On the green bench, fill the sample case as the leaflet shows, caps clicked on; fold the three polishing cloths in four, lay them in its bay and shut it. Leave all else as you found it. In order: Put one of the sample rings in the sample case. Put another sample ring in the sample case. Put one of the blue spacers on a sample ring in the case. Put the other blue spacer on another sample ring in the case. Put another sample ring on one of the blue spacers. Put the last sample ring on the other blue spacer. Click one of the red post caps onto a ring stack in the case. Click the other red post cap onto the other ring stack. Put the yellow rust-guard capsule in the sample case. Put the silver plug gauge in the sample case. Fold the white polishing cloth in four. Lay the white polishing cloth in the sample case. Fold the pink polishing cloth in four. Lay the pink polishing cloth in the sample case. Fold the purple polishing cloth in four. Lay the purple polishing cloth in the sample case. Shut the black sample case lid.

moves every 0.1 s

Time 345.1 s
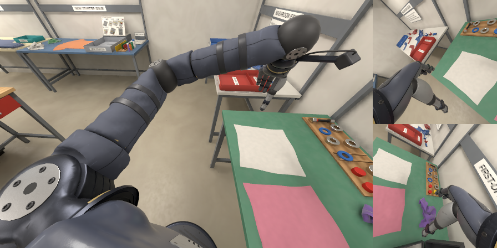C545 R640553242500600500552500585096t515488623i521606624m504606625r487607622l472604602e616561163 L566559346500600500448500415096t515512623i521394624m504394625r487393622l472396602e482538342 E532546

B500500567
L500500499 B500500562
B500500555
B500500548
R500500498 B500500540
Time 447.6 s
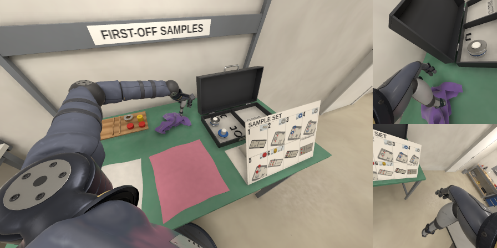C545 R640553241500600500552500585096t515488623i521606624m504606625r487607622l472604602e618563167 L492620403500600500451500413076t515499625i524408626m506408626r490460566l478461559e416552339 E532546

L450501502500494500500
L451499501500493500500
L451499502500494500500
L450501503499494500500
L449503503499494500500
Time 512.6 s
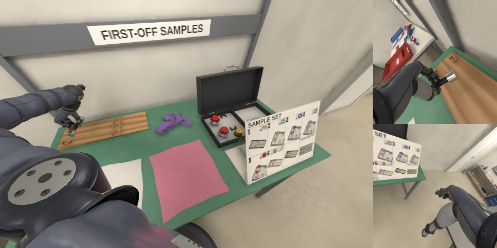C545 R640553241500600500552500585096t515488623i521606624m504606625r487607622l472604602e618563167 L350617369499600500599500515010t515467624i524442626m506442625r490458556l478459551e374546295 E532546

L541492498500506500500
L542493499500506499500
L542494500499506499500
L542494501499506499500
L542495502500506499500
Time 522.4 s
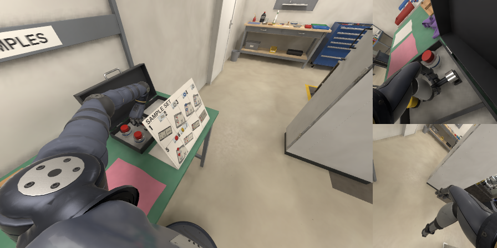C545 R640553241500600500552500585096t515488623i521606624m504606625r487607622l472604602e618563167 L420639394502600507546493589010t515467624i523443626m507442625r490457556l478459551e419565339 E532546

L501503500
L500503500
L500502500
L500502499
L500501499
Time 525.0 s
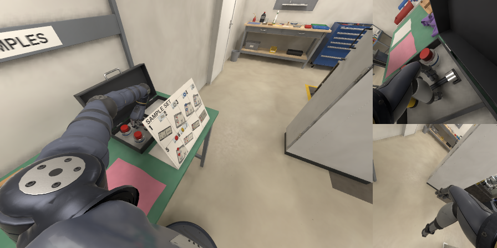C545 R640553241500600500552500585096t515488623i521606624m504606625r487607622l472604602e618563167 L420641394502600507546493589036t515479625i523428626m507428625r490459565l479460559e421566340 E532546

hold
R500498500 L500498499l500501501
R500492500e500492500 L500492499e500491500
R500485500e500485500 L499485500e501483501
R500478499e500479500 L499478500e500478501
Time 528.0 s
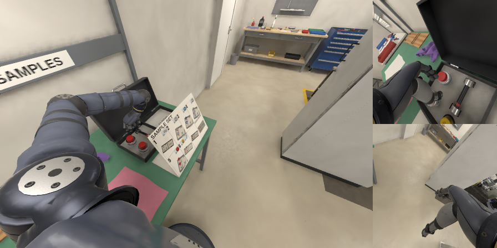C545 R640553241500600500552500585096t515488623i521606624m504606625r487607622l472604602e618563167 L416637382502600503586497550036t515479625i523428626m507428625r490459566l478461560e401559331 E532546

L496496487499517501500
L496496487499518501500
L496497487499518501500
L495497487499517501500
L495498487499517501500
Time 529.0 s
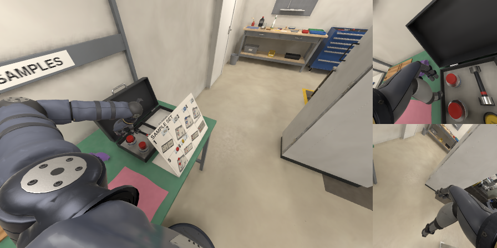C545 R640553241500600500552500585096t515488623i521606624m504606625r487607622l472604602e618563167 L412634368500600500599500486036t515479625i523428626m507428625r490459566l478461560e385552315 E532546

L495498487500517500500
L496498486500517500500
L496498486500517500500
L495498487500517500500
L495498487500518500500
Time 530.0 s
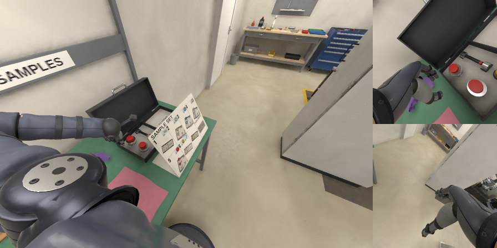C545 R640553241500600500552500585096t515488623i521606624m504606625r487607622l472604602e618563167 L407632353500600500570500428036t515479625i523428626m507428625r490459566l478461560e373541292 E532546

L495498487500518500500
L495498486500517500500
L495499486500517500500
L495499488500515500500
L496499490500513500500
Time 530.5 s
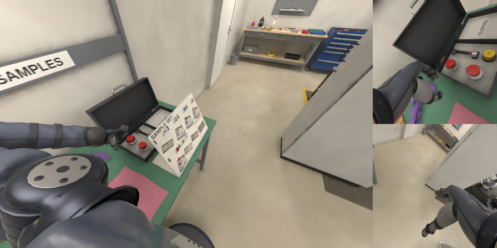C545 R640553241500600500552500585096t515488623i521606624m504606625r487607622l472604602e618563167 L404632346500600500544500410036t515479625i523428626m507428625r490459566l478461560e371533281 E532546

L498499493500510499500
L498500495500507499500
hold
hold
hold
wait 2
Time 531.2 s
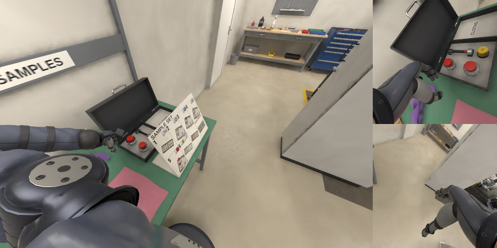C545 R640553241500600500552500585096t515488623i521606624m504606625r487607622l472604602e618563167 L404632344501600500537500407036t515479625i523428626m507428625r490459566l478461560e370530277 E532546

L500500501
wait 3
B500500502
B500500509
B500500520
L499500500 B500500532
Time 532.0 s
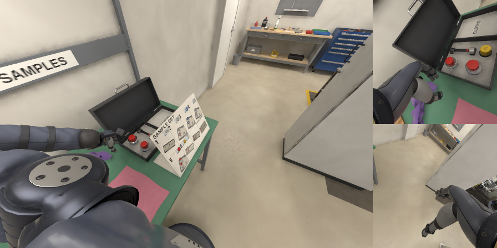C545 R640554241500600500552500585096t515488623i521606624m504606625r487607622l472604602e617563168 L403632345500600500537500407036t515479625i523428626m507428625r490459566l478461560e370530277 E532546

R499500501 B500500542
B500500550
R499500501 L499500499 B500500558
L499500499 B500500565
R500499501 B500500571
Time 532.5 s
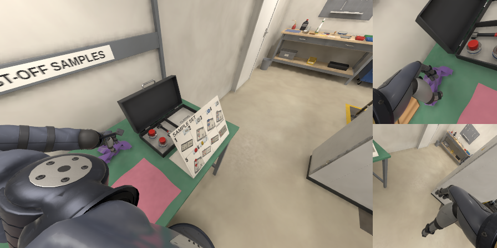C545 R640554242500600500552500585096t515488623i521606624m504606625r487607622l472604602e618563167 L403632344501600500537500407036t515479625i523428626m507428625r490459566l478461560e370530277 E532546

L499500500 B500500575
B500500578
B500500579
B500500580
B500500579
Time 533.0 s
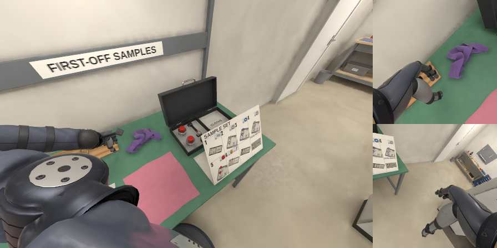C545 R640553242500600500552500585096t515488623i521606624m504606625r487607622l472604602e618563167 L403632344501600500537500407036t515479625i523428626m507428625r490459566l478461560e370530276 E532546

B500500577
B500500572
B500500566
B500500560
B500500552
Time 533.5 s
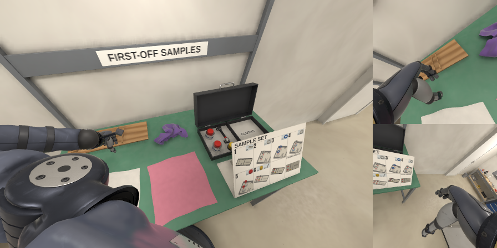C545 R640553242500600500552500585096t515488623i521606624m504606625r487607622l472604602e619563170 L403632344501600500537500407036t515479625i523428626m507428625r490459566l478461560e369530274 E532546

R500500499 B500500543
L501500500 B500500534
B500500524
R501501499 L501500500 B500500513
R501501498 L502500501
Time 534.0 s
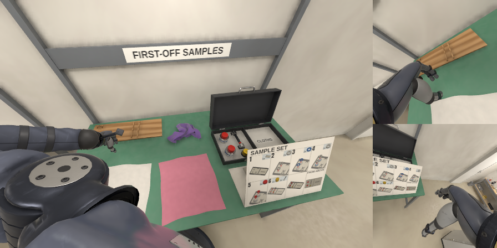C545 R640553242500600500552500585096t515488623i521606624m504606625r487607622l472604602e618563167 L403632344501600500537500407036t515479625i523428626m507428625r490459566l478461560e371530276 E532546

hold
L500499500
hold
R499499500
hold
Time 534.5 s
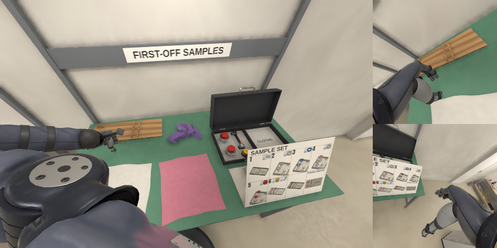C545 R640554241500600500552500585096t515488623i521606624m504606625r487607622l472604602e618563167 L403632345501600500537500407036t515479625i523428626m507428625r490459566l478461560e370530277 E532546

hold
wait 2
L501500501 B499500500
L502500503 B497500500
L502500504 B495500500
L503500505 B493500500
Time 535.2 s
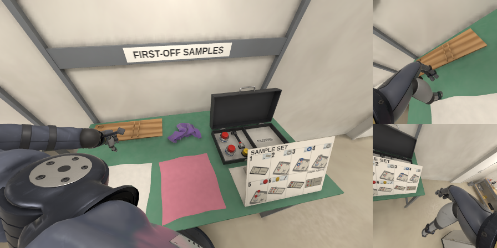C545 R640553241500600500552500585096t515488623i521606624m504606625r487607622l472604602e617563167 L404632346500600500537500407036t515479625i523428626m507428625r490459566l478461560e370531278 E532546

L504500506 B492500500
L505500507 B491500500
L505500509 B489500500
L506500511 B488500500
L506499511 B487500500
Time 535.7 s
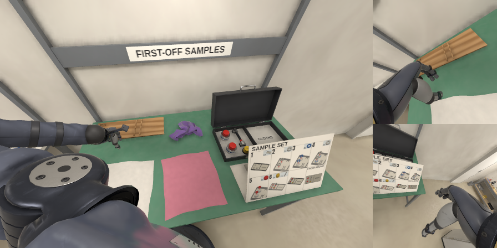C545 R640553241500600500552500585096t515488623i521606624m504606625r487607622l472604602e617563167 L406632350501600500537500407036t515479625i523428626m507428625r490459566l478461560e370533282 E532546

L507499511 B486500500
L508500512 B485500500
L508500513 B484500500
L508500514 B484500500
L508500513 B484500500
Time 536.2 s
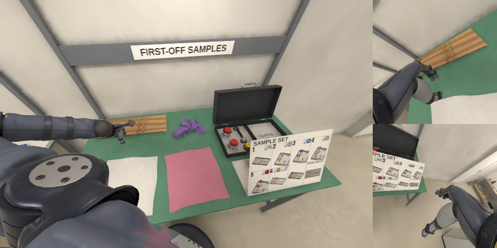C545 R640553241500600500552500585096t515488623i521606624m504606625r487607622l472604602e618563167 L411632357501600500537500407036t515479625i523428626m507428625r490459566l478461560e372536289 E532546

L508500514 B484500500
L509500514 B483500500
L509500513 B483500500
L508499513 B484500500
L508499513 B485500500
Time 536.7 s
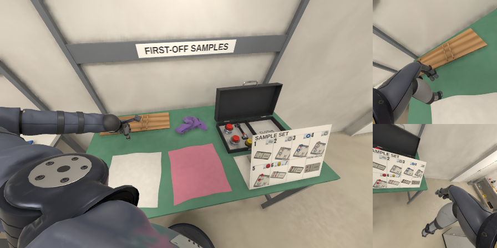C545 R640553241500600500552500585096t515488623i521606624m504606625r487607622l472604602e618563168 L416632365501600500537500407036t515479625i523428626m507428625r490459566l478461560e374540295 E532546

L507500512 B486500500
L507500512 B486500500
L507500511 B487500500
L506500509 B488500500
L505500508 B490500500
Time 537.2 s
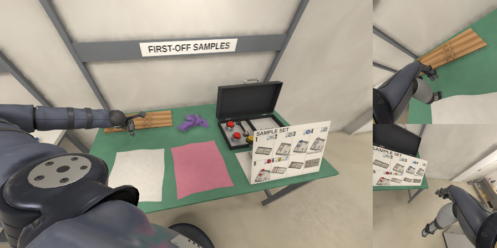C545 R640553241500600500552500585096t515488623i521606624m504606625r487607622l472604602e618563167 L419632370501600500537500407036t515479625i523428626m507428625r490459566l478461560e376543300 E532546

L505500508 B491500500
L504500507 B493500500
L503500505 B494500500
L502500503 B496500500
L501500502 B497500500
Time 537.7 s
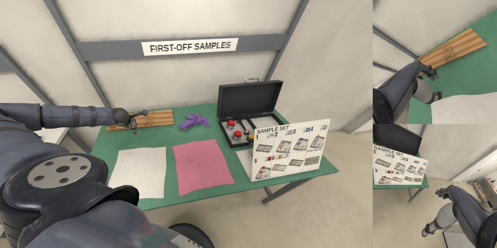C545 R640553241500600500552500585096t515488623i521606624m504606625r487607622l472604602e618563167 L421632374501600500537500407036t515479625i523428626m507428625r490459566l478461560e377544303 E532546

L501500502
L502500502
L503500502 B500500501
R500500502 L502500502 B500500503
R500500503 L501500501 B500500504
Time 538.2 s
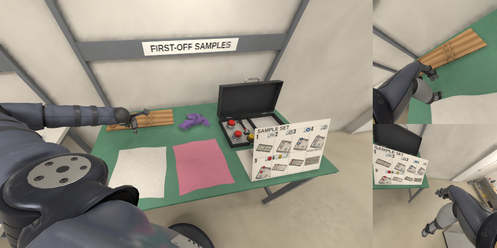C545 R640553242500600500552500585096t515488623i521606624m504606625r487607622l472604602e617563167 L422632374500600500537500407036t515479625i523428626m507428625r490459566l478461560e377545304 E532546

R499500503500499500500 L502500501500501500500 B500500505
R499500503 L504500501 B500500506
R499500503 L505500502500501500500 B500500508
R500500503 L506500503500501500500 B500500509
R500500502500499500500 L507500503500501500500 B500500509
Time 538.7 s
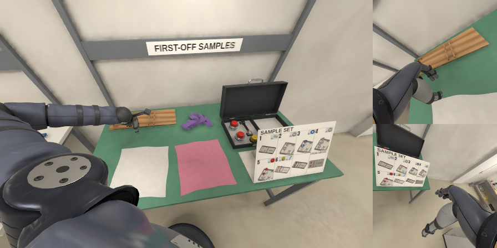C545 R640553243500600500552500586096t515488623i521606624m504606625r487607622l472604602e618562167 L424632375501600500535500406036t515479625i523428626m507428625r490459566l478461560e378546305 E532546

R500500502 L508499503500502500500 B500500510
L510499504500502500500 B500500511
R499500502 L511500504500502500500 B500500512
R499500503 L512501505500502500500 B500500513
R500500503500499500500 L512500505500502500500 B500500514
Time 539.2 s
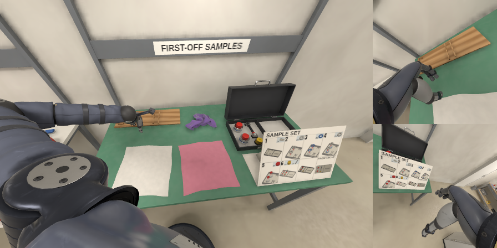C545 R640554244500600500551500586096t515488623i521606624m504606625r487607622l472604602e618561167 L430632378500600500532500405036t515479625i523428626m507428625r490459566l478461560e380548309 E532546

R500500502 L513500505500503500500 B500500515
R499499501 L514500505500503500500 B500500515
R499499501 L516500505500503500500 B500500516
R500500502 L517500505500503500500 B500500517
R500500503 L518500506500503500500 B500500519
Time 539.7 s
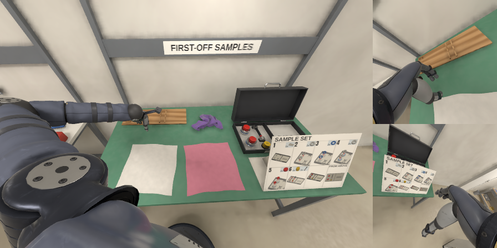C545 R640553245500600500550500587096t515488623i521606624m504606625r487607622l472604602e618559167 L438632380500600500527500404036t515479625i523428626m507428625r490459566l478461560e383551313 E532546

R500500503500499500500 L519500506500503500500 B500500519
L520500506500503500500 B500500519
R499500501 L521500506500504500500 B500500520
R499500501 L522500505500504500500 B500500521
R500500502 L522500505500504500500 B500500522
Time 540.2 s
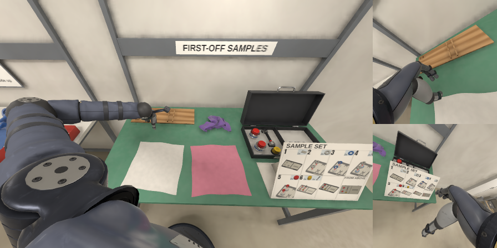C545 R639553247500600500549500587096t515488623i521606624m504606625r487607622l472604602e618558167 L449632384500600499520499402036t515479625i523428626m507428625r490459566l478461560e389555320 E532546

L523500505500504500500 B500500522
R500500501 L524499505501504499500 B500500522
R499500501 L525499505501504499500e514504513 B500500522
L525500505500505500500 B500500523
R500500501500499500500 L526500504500505500500 B500500524
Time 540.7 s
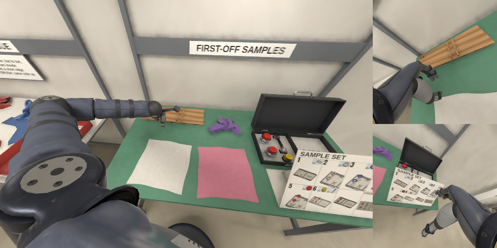C545 R639553247500600500549500587096t515488623i521606624m504606625r487607622l472604602e618558167 L462631386501600500512500401036t515479625i523428626m507428625r490459566l478461560e396558326 E532546

R500500502 L526500503500504500500 B500500525
L526500503500504500500 B500500525
L527500503500505500500 B500500524
L529500503500505500500 B500500524
R500500500 L529500502500505500500 B500500525
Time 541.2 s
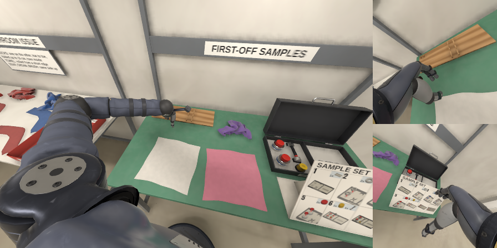C545 R639553248500600500549500587096t515488623i521606624m504606625r487607622l472604602e618557167 L477631388500600500504500400036t515479625i523428626m507428625r490459566l478461560e405561333 E532546

R500500501 L529500501500505500500 B500500526
L528499501500505500500 B500500525
L529499501500505500500 B500500525
L529500500501505500500e521502510 B500500525
L529500499501505500500 B500500525
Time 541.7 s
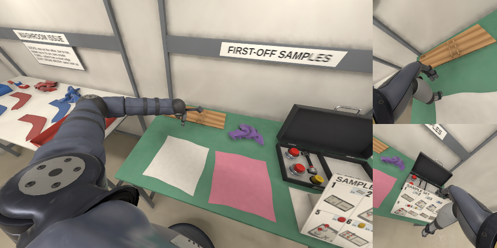C545 R639553248500600500549500587096t515488623i521606624m504606625r487607622l472604602e618557167 L493631388500600500494500400036t515479625i523428626m507428625r490459566l478461560e416564338 E532546

L529500498500505499500 B500500525
L529500498500505499500 B500500525
L528500498500505500500 B500500525
L528500497500505500500 B500500525
R500500499 L528500496500505500500 B500500524
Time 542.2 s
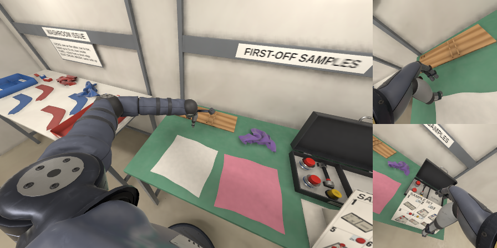C545 R639553248500600500549500587096t515488623i521606624m504606625r487607622l472604602e618557167 L508632387500600500485500401036t515479625i523428626m507428625r490459566l478461560e427566342 E532546

L529500496500505500500 B500500524
R500499498 L529499495500505500500e522500505 B500500523
L527499495500505500500 B500500523
R500500499 L526500495500504500500 B500500522
L525500494500504500500 B500500522
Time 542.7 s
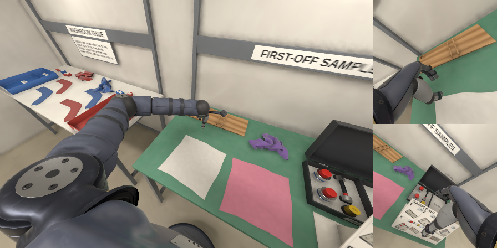C545 R639553247500600500549500587096t515488623i521606624m504606625r487607622l472604602e618557167 L523632385500600499476499403036t515479625i523428626m507428625r490459566l478461560e439568344 E532546

R500500499 L525500494500505499500 B500500522
L524500494500504499500 B500500521
R500499499 L524500493500504500500 B500500520
R500499498500501500500 L524500493501504500500e520499501 B500500519
L523499493501504500500 B500500519
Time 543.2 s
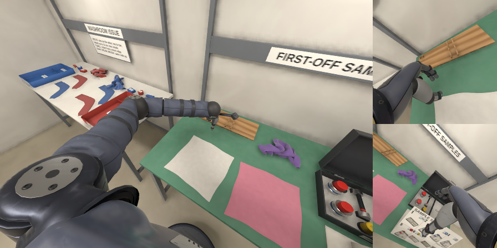C545 R639553247500600500549500587096t515488623i521606624m504606625r487607622l472604602e618558167 L537632381500600500468500405036t515479625i523428626m507428625r490459566l478461560e450569345 E532546

R500500498 L521500493500504500500 B500500518
R500500498 L520500493500504500500 B500500518
R500500498 L519500493500504500500 B500500517
R500500498 L519499493500504500500 B500500516
R500500498500501500500 L518499494500503499500 B500500515
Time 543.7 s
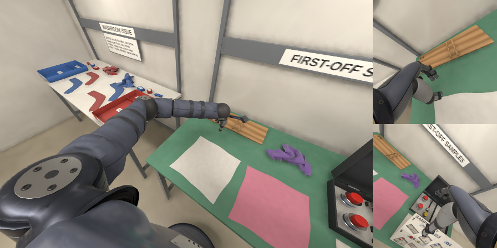C545 R640553246500600500549500587096t515488623i521606624m504606625r487607622l472604602e618559167 L548632378500600499461499408036t515479625i523428626m507428625r490459566l478461560e459570344 E532546

R501500498 L518500493500503499500 B500500514
R501500498 L516501493500503500500 B500500513
R500500497 L515500493500503500500 B500500512
R500500497 L514499494500502500500 B500500511
R500500498500501500500 L513500494500502500500e511498498 B500500510
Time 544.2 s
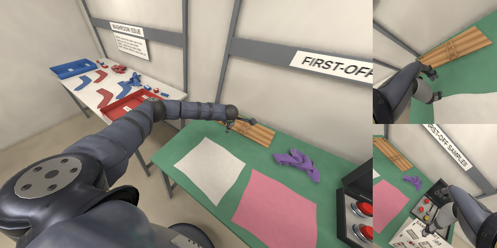C545 R640553244500600500550500587096t515488623i521606624m504606625r487607622l472604602e618560167 L557631374500600499456499410036t515479625i523428626m507428625r490459566l478461560e466570343 E532546

R500499498 L512500494500503500500e511496499 B500500509
R500499497 L510500495e509497499 B500500508
L510499496500502500500e509500498 B500500507
R500500498 L508500496 B500500506
R500500498 L507500496500501500500 B500500505
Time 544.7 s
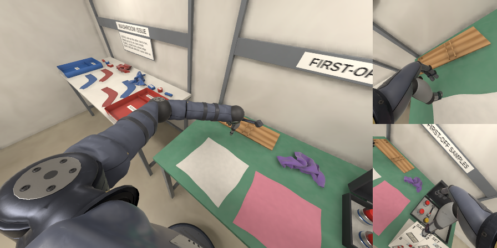C545 R640553243500600500551500586096t515488623i521606624m504606625r487607622l472604602e618561167 L562632372500600499453499412036t515479625i523428626m507428625r490459566l478461560e471570342 E532546

R500500497500501500500 L506500496 B500500504
R500500497 L505499498500501500500 B500500503
R500500497 L504500498 B500500502
R500500498 L504500498500501499500
R500500498 L503500498
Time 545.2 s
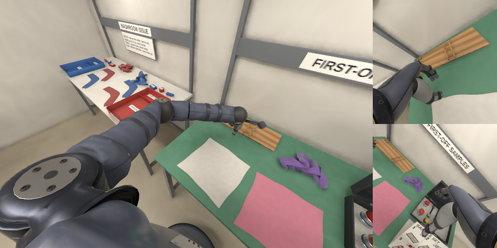C545 R640553242500600500552500586096t515488623i521606624m504606625r487607622l472604602e618563167 L565632370500600499452499413036t515479625i523428626m507428625r490459566l478461560e473570341 E532546

R500500498500501500500 L502499499501501500500
R500499498
hold
hold
hold
E493503
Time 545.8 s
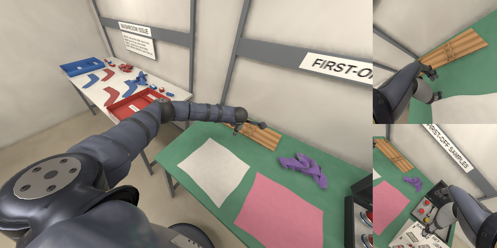C545 R640553241500600500552500585096t515488623i521606624m504606625r487607622l472604602e618563168 L566631370500600500451500413036t515479625i523428626m507428625r490459566l478461560e473570341 E532546

E470513
E440526
E416537
E411540
E428532
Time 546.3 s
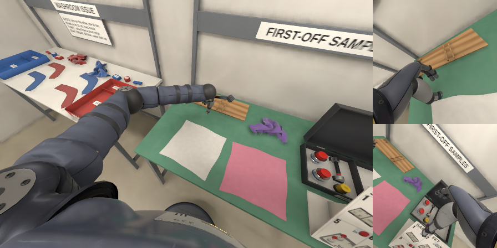C553 R631551287500600500524500597096t515488623i521606624m504606625r487607622l472604602e631561210 L521629387500600500479500402036t515479625i523428626m507428625r490459566l478461560e441568332 E514553

hold
hold
hold
hold
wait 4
Ri501500500r500494501l500499500
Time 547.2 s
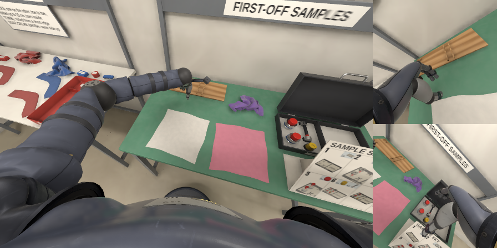C557 R621550308500600500510500600096t515488623i521606624m504606625r487607622l472604602e633560232 L498628390500600500494500400036t515479625i523428626m507428625r490459566l478461560e427567324 E506557

Ri502500500m501500500r500467498l502482507
Rm502500500r502438474l505451500
Ri502500500m502500500r502443453l507437475
Rr503467451l505454453
Rr502492471l503482460
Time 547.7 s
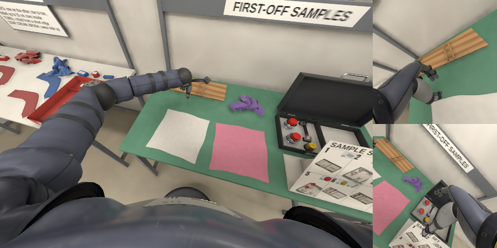C557 R621550308500600500510500600096t515488623i524605624m506606625r490540580l478539582e633560231 L498628390500600500494500400036t515479625i523428626m507428625r490459566l478461560e427567324 E506557

Rl500499479
Rl501500496
Rr500501496l501501496
Re499504505
Rl500501498
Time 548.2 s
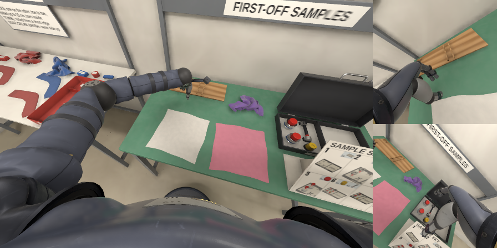C557 R621550308500600500510500600096t515488623i524605624m506606625r490540567l479539560e633561232 L498628390500600500494500400036t515479625i523428626m507428625r490459566l478461560e427567324 E506557

Rt500501500i500499500m500499500e499507507
R497504503t500509501i500488501m500491500 L498500497
R492510508t500512501i500485501m500488500 L495499494500501500500
R486517513500501500500t500514501i500486500m500488500 L491500490
R481523518500502500500t500511500i500489500m500488500 L487501485500501500500
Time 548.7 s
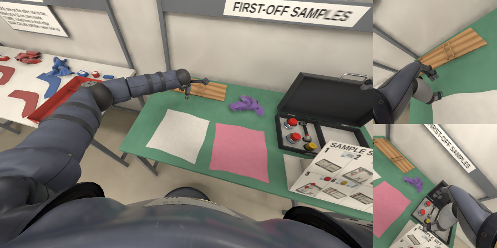C557 R619553310500600500510500600082t515497624i524593625m506597625r490540567l479539560e633563234 L496628389500600500493500400036t515479625i523428626m507428625r490459566l478461560e424567323 E506557

R477528521500502500500t500511500i500488500m500488500e501496497 L485501483500502500500
R474531523501502500500t500513500i500487500m500488500 L483501481500503500500
R472533522501502500500t500513500i500488500m500488500e501493502 L482502480
R471534521501502500500t500511500i500495500m500488500e502485503 L482503480499502500500
R472532519501502500500t500508500i500496500m500495500e504474502 L484504481499502500500
